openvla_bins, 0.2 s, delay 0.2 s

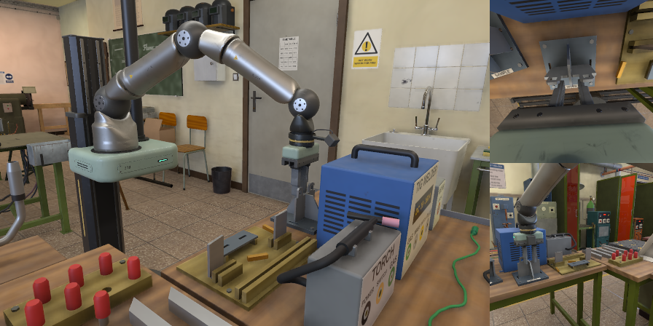R 144 70 855, -1 97 24, -65 17 -74, 25. Camera 354, 1 -97 -24

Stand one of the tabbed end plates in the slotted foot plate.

109 127 110 130 80 115 58
